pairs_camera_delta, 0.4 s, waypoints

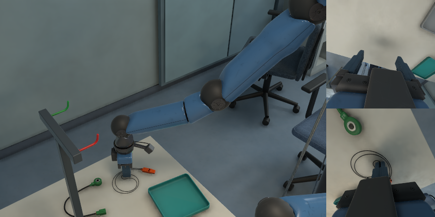R -132 233 1335, 0 78 62, -7 -62 78, 4. L 220 389 863, 0 78 62, -73 -42 54, 94. Camera 1022, 0 -78 -62

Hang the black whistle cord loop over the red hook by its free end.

R: position x=+0 y=-4 z=-4 rotation rx=+0.0 ry=+0.0 rz=+0.0 grip=-4 | L: position x=+0 y=+0 z=+0
